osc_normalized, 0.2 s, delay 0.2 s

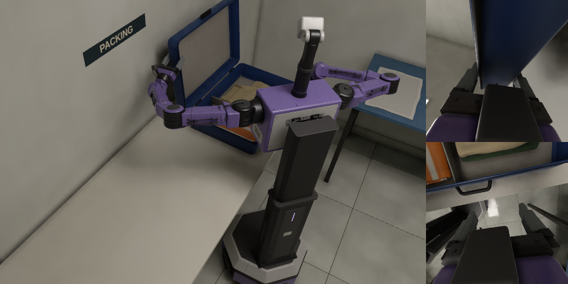R 396 -275 192, 19 18 -97, 67 -75 -1, 94. L 587 413 427, 65 -63 42, 74 66 -14, 75. Base. Camera -1096 804 1535, 67 -25 -70, -30 -95 5

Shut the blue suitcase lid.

[0.000, 0.000, 0.000, 0.000, 0.000, 0.000, -1.00, -0.109, -0.100, 0.020, 0.075, -0.085, 0.001, -0.56, 0.000, 0.000, 0.000]
